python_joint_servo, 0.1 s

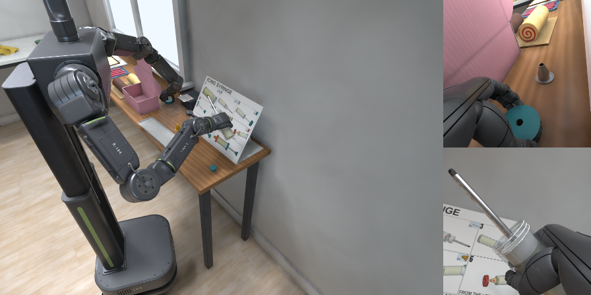R joints 22 35 -45 111 11 -35 62, 536 -42 1095, 32 56 -76, 90 7 44, 0, tips 13 30 102, 17 47 103, 4 35 98, -11 41 101, -23 54 91. L joints 62 52 -128 52 -98 63 -1, 355 602 880, 15 30 -94, 91 -42 1, 45, tips 12 -8 104, 20 -66 105, 5 -67 105, -8 -34 49, -18 -33 44. Torso joints 929. Base. Camera 283 -918 1725, 21 74 -64, 96 -27 0
right.servo_j([0.387, 0.604, -0.784, 1.938, 0.187, -0.606, 1.084])
right.gripper.move(0.000)
right.move_thumb(0.013, 0.030, 0.102)
right.move_index(0.017, 0.047, 0.103)
right.move_middle(0.004, 0.035, 0.098)
right.move_ring(-0.011, 0.041, 0.101)
right.move_little(-0.023, 0.054, 0.091)
left.servo_j([1.086, 0.916, -2.226, 0.911, -1.718, 1.108, -0.023])
left.gripper.move(0.045)
left.move_thumb(0.012, -0.008, 0.104)
left.move_index(0.020, -0.066, 0.105)
left.move_middle(0.005, -0.067, 0.105)
left.move_ring(-0.008, -0.034, 0.049)
left.move_little(-0.018, -0.033, 0.044)
torso.move(0.929)
base.move(0.000, 0.000, 0.000)

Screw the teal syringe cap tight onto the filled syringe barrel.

right.servo_j([0.388, 0.605, -0.784, 1.941, 0.188, -0.610, 1.083])
right.move_thumb(0.013, 0.051, 0.094)
right.move_index(0.017, 0.037, 0.100)
right.move_middle(0.004, 0.033, 0.096)
right.move_ring(-0.010, 0.039, 0.099)
right.move_little(-0.023, 0.053, 0.090)
left.servo_j([1.190, 1.008, -2.233, 1.053, -1.755, 1.158, -0.006])
left.gripper.move(0.030)
left.move_thumb(0.014, -0.036, 0.099)
left.move_index(0.019, -0.051, 0.102)
left.move_middle(0.004, -0.053, 0.101)
left.move_ring(-0.008, -0.035, 0.047)
left.move_little(-0.018, -0.034, 0.043)
